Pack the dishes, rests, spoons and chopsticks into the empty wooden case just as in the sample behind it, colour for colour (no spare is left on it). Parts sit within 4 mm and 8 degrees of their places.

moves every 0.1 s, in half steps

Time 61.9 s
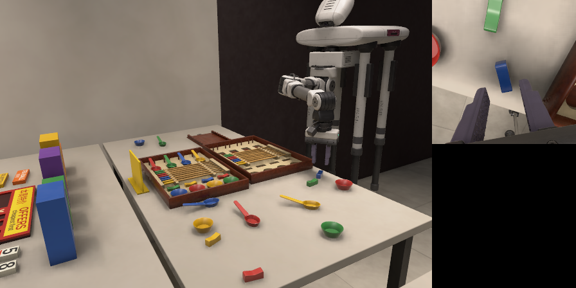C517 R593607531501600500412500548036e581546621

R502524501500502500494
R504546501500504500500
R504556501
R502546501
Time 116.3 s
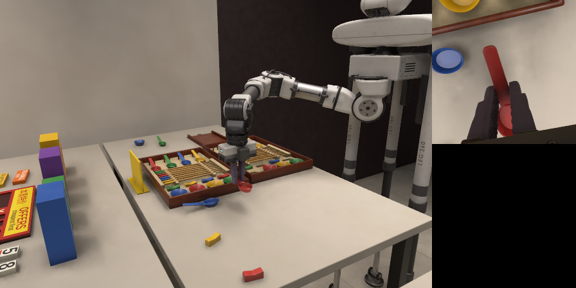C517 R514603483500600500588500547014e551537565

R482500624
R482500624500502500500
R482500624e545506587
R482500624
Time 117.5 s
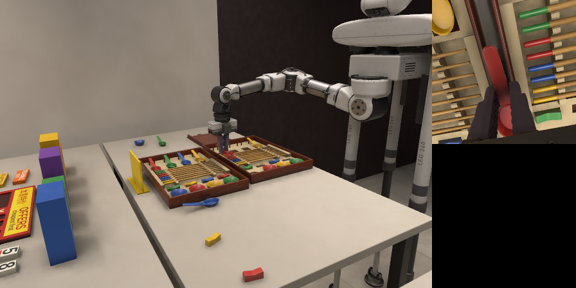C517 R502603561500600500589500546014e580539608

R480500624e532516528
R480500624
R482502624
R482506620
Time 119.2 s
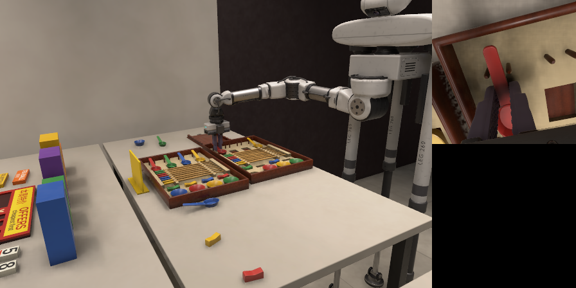C517 R496615605500600499589500545014e585549614

R500514500500500500510
R500508500500500500508
hold
hold
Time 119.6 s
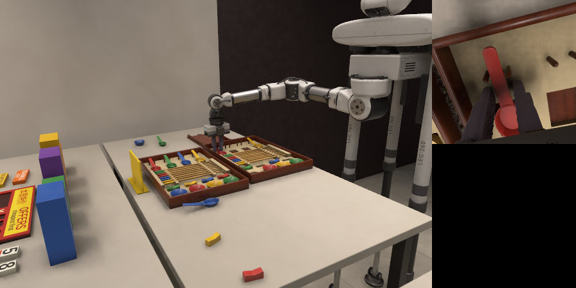C517 R496617605500600499589500545022e585550614

hold
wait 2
R500474500
R499450493502498501500
R496438462502484501500
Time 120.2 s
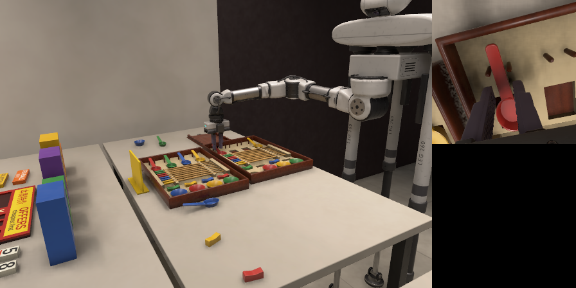C517 R495612604500600500589501546022e586547614

R492444423501468498500
R487464393501458498500
R485486377500456500518
R485498371498454499500
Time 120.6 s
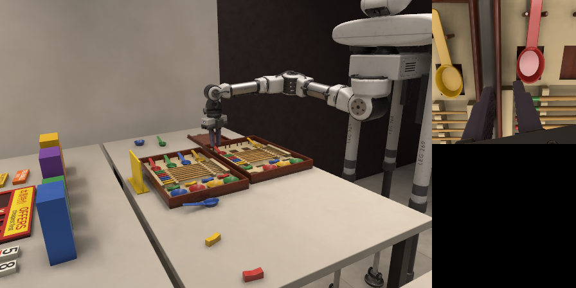C517 R493604584500600500574500568022e580542609

R483500370498454499500
R485500371500456500500
R485500371500456500500
R484500373500456500500
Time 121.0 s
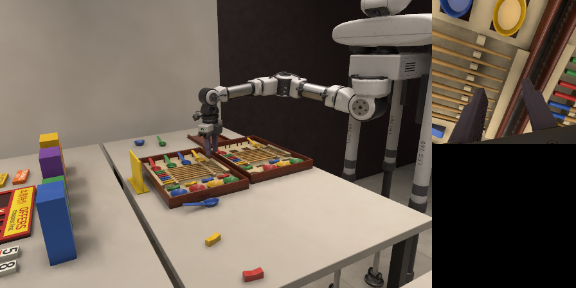C517 R490604561500600500551500586040e570542600

R484500373498454499500
R484500373498454499500
R484500373499456502500
R485500371499456502500
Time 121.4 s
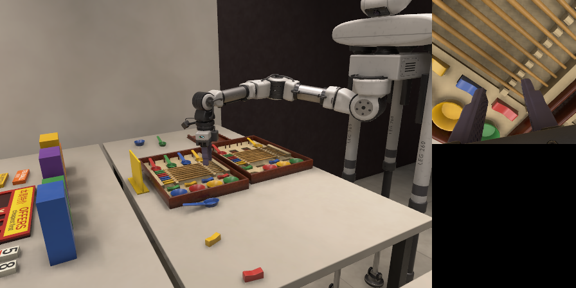C517 R487604530500600500517500599040e559543585

R485500371500456500500
R485500371500456500500
R484500373500456500500
R484500373499456502500
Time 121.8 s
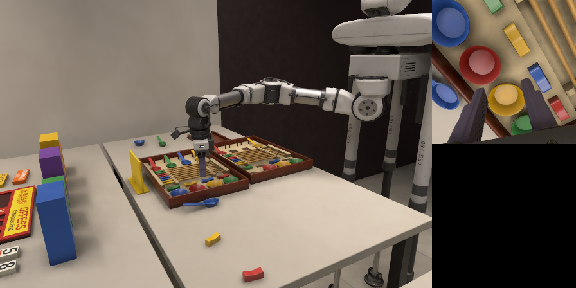C517 R484604504501600500485500599040e550545565

R484500375499456502500
R486502391500460500500
R489502409500468500500
R492504439499478502500
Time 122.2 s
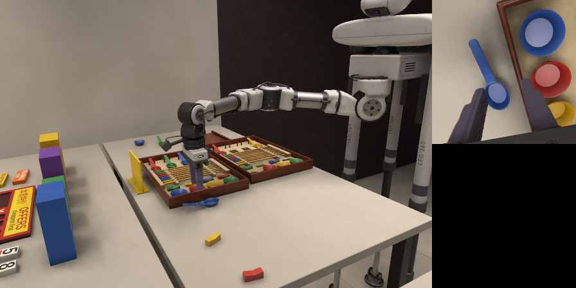C517 R481604480501600501457500590040e546547543

R494504461499486502500
R496504483
hold
R500500500
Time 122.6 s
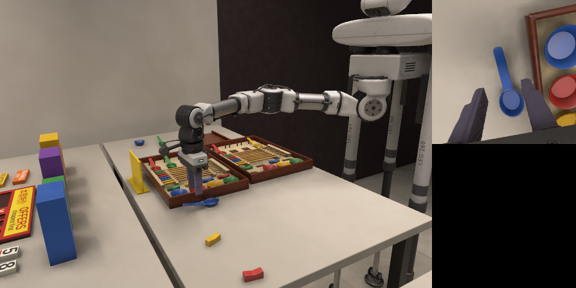C517 R480605475500600500452500588040e546547537

hold
R502500501498500499490
R509504506
R517510511500502500500
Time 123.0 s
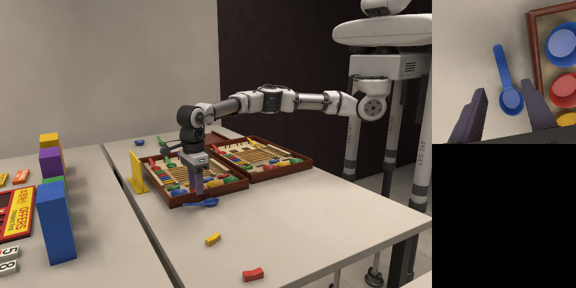C517 R481605476500600500452500588040e545547539

R515522510
R507538505500502500500
R502552501
R500558500
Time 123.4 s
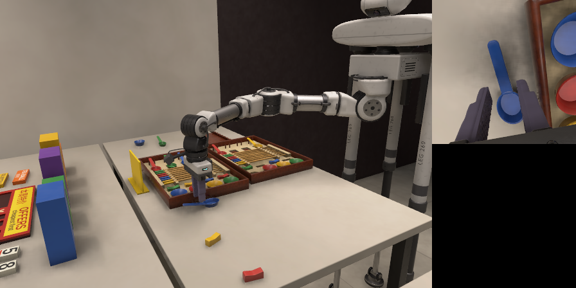C517 R483614477500600500453500588030e545550542

R500546500
R500528500500500500478
R500510500
hold
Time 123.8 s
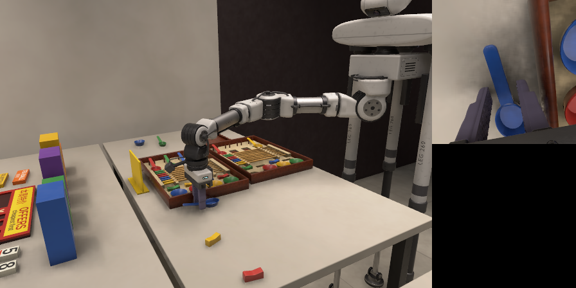C517 R483619477500600500453500588023e545554542

hold
R500498500
hold
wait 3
R500470500
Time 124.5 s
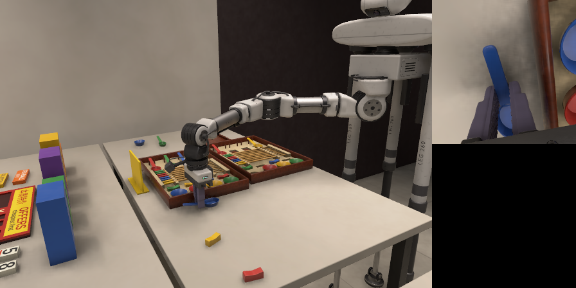C517 R483619477500600500453500588014e545554542

R500438500
R501422507500504500500
R504432521500508500500
R514452551500518500500e505480556
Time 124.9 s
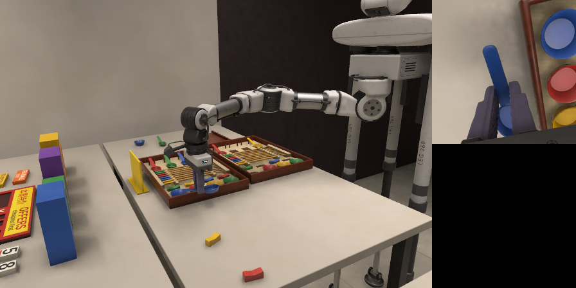C517 R483605479500600500455500589014e546547544

R524472581500526500500e512486589
R532488608501534498500
R536496620501538498500
R539500628501540498500
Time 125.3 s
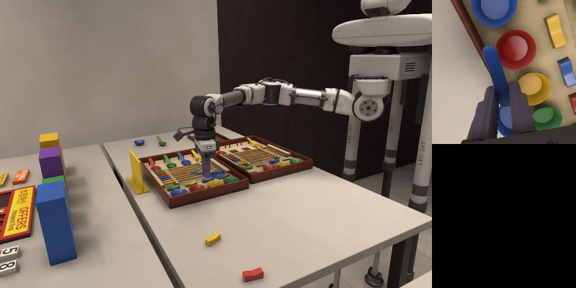C517 R489601499500600500477500597014e550544566

R540500630500540500500
R539500632500540500500
R538500632499540497500
R538502630499542497500
